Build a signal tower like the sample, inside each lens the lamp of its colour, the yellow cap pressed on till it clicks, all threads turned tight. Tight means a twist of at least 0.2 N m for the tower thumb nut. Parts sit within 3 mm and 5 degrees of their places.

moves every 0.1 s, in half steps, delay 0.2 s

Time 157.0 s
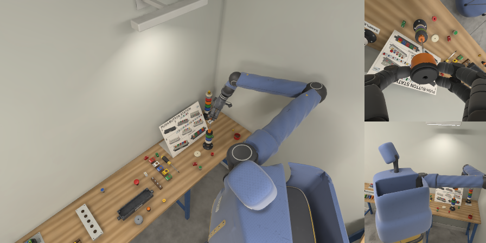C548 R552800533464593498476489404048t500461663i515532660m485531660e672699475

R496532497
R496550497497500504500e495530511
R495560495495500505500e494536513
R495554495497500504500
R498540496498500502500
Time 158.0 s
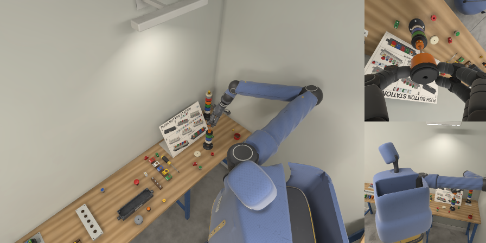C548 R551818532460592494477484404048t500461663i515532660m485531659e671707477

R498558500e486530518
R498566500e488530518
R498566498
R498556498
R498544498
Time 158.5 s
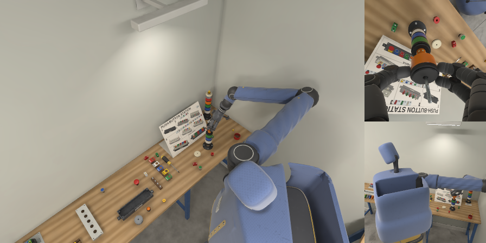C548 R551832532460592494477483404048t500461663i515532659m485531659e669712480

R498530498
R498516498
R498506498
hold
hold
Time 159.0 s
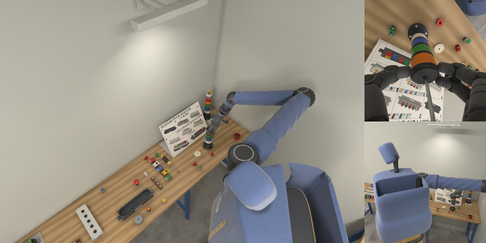C548 R551843532460592494477483404048t500461663i515532659m485531659e667715483

Rt500504501i500497501m500497501
Rt500491510i500510512m500511512
Rt500472516i500534520m500534520
Rt500456513i500552516m500552516
Rt500458504i500547506m500547506
R498498498t500475499
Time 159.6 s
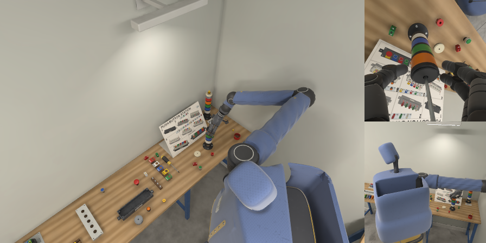C548 R551843532460592494477484404087t500444676i515553676m485553676e667715483

Rt500488498
hold
Rt500497499
R505494495t500508499i500491500m500491500e504508498
R517488492t500512500i500488500m500487500
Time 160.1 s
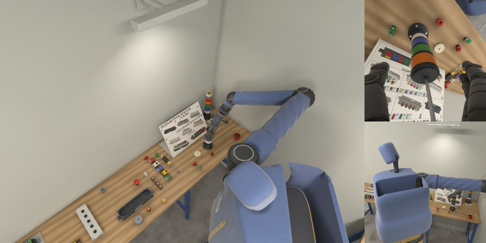C548 R551843532460592494477484404152t500409677i515590678m485590678e667715483

R526486485t500512500i500488500m500488500
R530490478t500509500i500489500m500489500
R529496474t500507500i500489500m500488500
R529504472502500498500t500506500i500489500m500488500
R525510471503500496500t500506500i500489500m500488500e514500484
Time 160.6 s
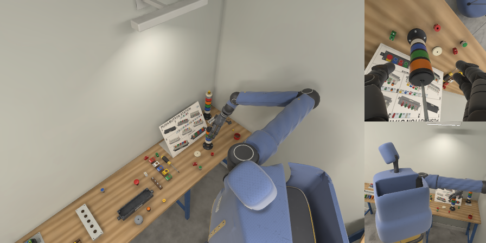C548 R557841529460592494477484404129t500423677i515574678m485574678e671714478

R522514469503500496500t500507500i500489500m500488500e510502487
R518518470501500494500t500507500i500489500m500488500e503506496
R515520470501500492500t500508500i500489500m500488500
R511524473503498492500t500509500i500488500m500488500
R509528473503498492500t500509500i500488500m500488500
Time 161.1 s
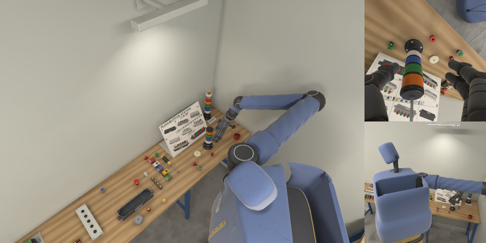C548 R564845521464593496476487404101t500433677i515557678m485555678e676713473

R507528475501500492500t500509500i500488500m500488500
R505530475501500492500t500509500i500488500m500488500
R499532478501500494500t500509500i500488500m500488500e486514518
R496534480501500494500t500511500i500488500m500488500e484520520
R492534485501500494500t500511500i500489500m500495500e477518527
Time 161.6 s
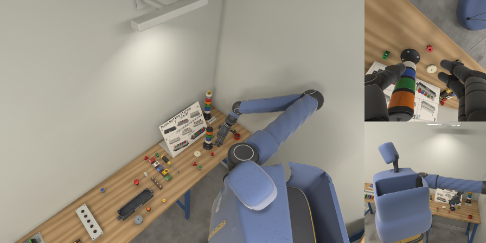C548 R566854514471596498476490403070t500447677i515540678m485538678e674712475

R488534485501498494500t500512500i500494500m500495500e472518532
R486536488501498494500t500513500i500496500m500497500e468522534
R485536490499500494500t500513500
R483534490499500494500t500504499i500496499m500496499
R483534492501500494500t500509497i500491498m500491498
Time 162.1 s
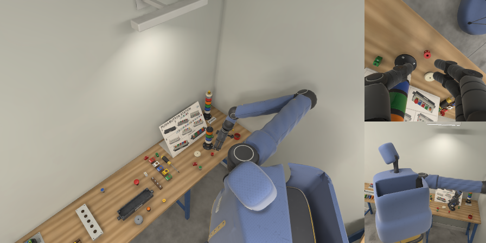C548 R565863511476597498476492403044t500462677i515529678m485529678e669717481

R483534494502500496500t500503500i500499500m500499500
R485534496502500496500i500502501m500502501
R489534495
R489532495500500498500e476526519
R494522497500500498500i500501500e485524512
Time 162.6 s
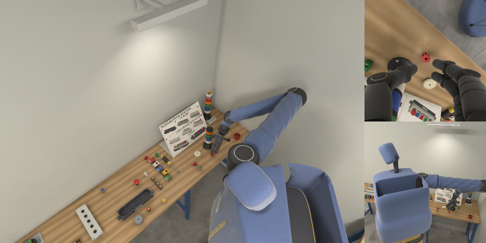C548 R561874510481598499476494403031t500472677i515525678m485525678e660721489

hold
hold
R500496498
hold
hold
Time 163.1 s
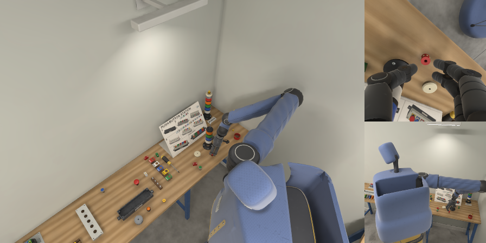C548 R560879509482598498476494403033t500471677i515527678m485526678e657724492

hold
R500498498
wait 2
R502510496
R502524496
R502536498e485520512
R502542498e483526512
R502534498
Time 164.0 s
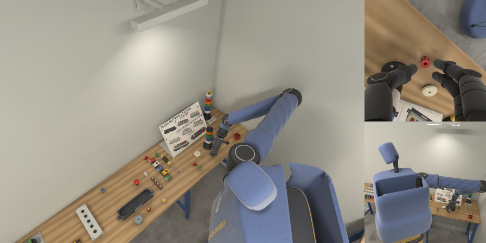C548 R560882509482598498476494403033t500471677i515527678m485526678e656725493

R500520496
R500508498
hold
hold
Rt500505500i500495500m500495500
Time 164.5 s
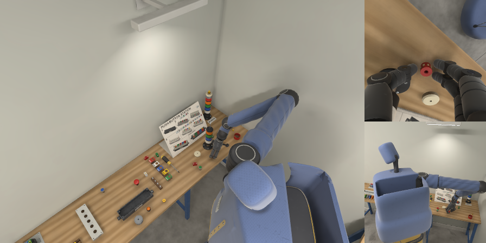C548 R561889509482598499476494403032t500472677i515527678m485526678e654728495

Ri500494500
Rt500505500m500494500
Rt500506500i500494500m500494500
Rt500505500i500494500m500494500
Rt500506500i500494500m500494500
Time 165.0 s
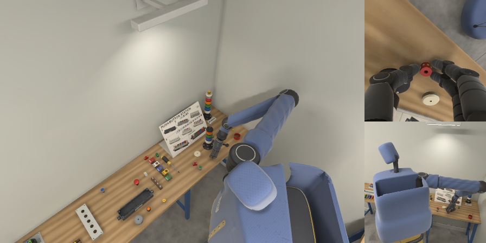C548 R561889509482598499476494403024t500476677i515523678m485521678e654728495

Rt500500499i500494499m500500499
Ri500494499m500500499
Ri500494500
hold
Ri500495500
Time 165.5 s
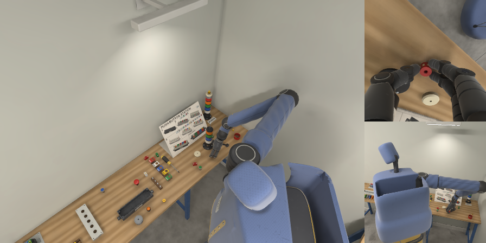C548 R561889509482598499476494403018t500477676i515516678m485520678e654728495

Ri500499499m500498499
Rt500505499i500497499m500496499
Rt500508498i500495498m500494498
Ri500494498m500494498
Ri500493498m500494498
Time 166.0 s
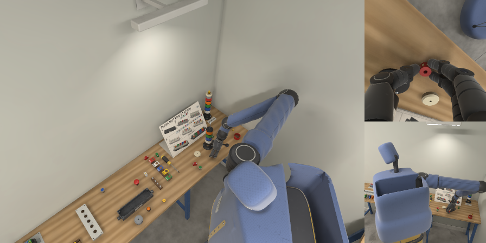C548 R561889509482598498476494403018t500477676i515514678m485519678e653728495

Rm500493498
hold
hold
R500498498
R500492498
R500478498
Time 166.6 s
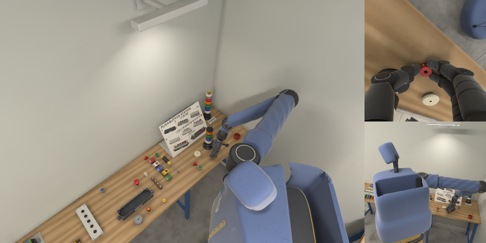C548 R561889509482598498476494403015t500479676i515513678m485519678e653728495

R500460498t500505498i500497499m500496499
R500434498e522474483
R498412498e531472474
R500400498500502500500t500506498m500495499e533464474
R498396500500504500500t500507497i500496498m500494498e529464472
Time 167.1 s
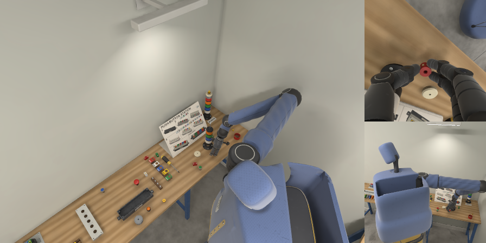C548 R561881509481598498476494403015t500478676i515513678m485519678e657724492

R498394502500508498500i500495498e527466473
R498394502500510498500e527468473
R498394502500512500500t500507498
R498394502498512500500
R498394504498514500500e515466478
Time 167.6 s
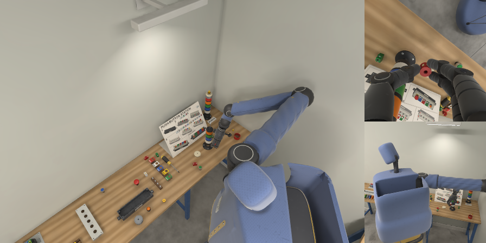C548 R561856509482598500472494404015t500478676i515513678m485519678e667714483

R499394506500514500500e517476476
R497394508500516500500e512472480
R496394515500518500500e508470485
R492396521498520500500e501470492
R487402530498522500500e490476503
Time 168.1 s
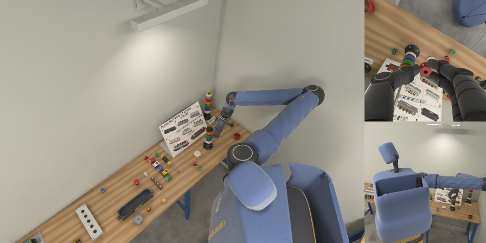C548 R561825512482598502459494409015t500478676i515513678m485519678e673704475

R479414547500526498500e478482521
R473434560500526500500e466482532
R468468564500524500500e456464540
R469498562500522500500e451464542
R477518541500516500500
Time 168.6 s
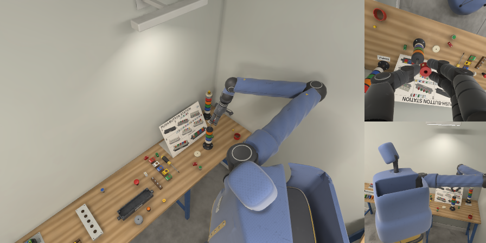C548 R558801522483598506440494420015t500478676i515513678m485519678e670697477

R488524518502508500500
R497514504502504500500t500506498i500496499m500495498
Rt500505498i500497499
hold
Rm500496499
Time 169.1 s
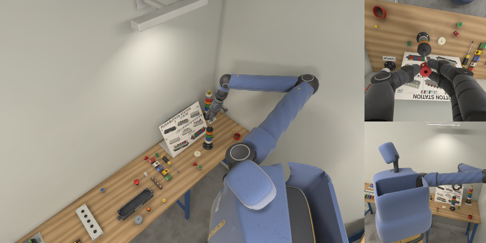C548 R553805532484598508431494428015t500478676i515513678m485519678e663693483

R498500498
R497512494
R497524492
R499526494
R500522496
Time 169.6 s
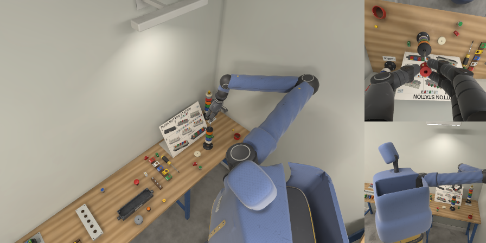C548 R553806532484598508431494428016t500478676i515513678m485519678e663693483

R498518496
R498516496
R500524498e495518509
R500538498
R498552498
